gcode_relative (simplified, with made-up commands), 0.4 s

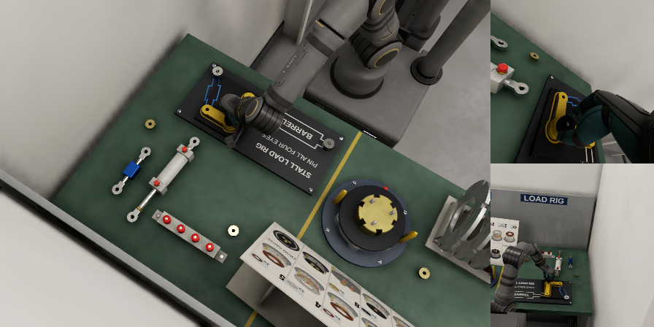R 383 -208 61, 0 0 -100, -43 -90 0, 15, tips 13 20 105, 13 58 105, 5 37 59. Base. Camera 789 38 1066, -30 -14 -94, -53 85 4

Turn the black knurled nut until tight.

G91 G1 X0.3 Y-0.1 Z-0.3 A0.0 B0.0 C0.0 S19.6
M100 (thumb) -8.9 -3.7 0.4
M100 (index) 7.6 3.7 0.0
